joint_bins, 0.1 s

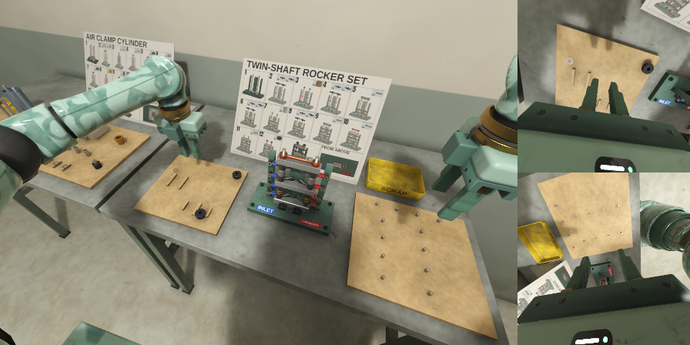R joints 91 46 -69 111 143 -137 31, 444 -210 225, 0 0 -100, -100 8 0, 50. L joints 76 50 -66 84 115 -114 -112, 543 328 110, 3 -5 -100, 0 -100 5, 20. Torso joints 335. Base. Camera 144 22 522, 66 19 -72, 27 -96 0

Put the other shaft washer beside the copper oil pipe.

128 128 128 128 128 128 128 116 121 130 131 118 120 135 113 47 128 128 128 128
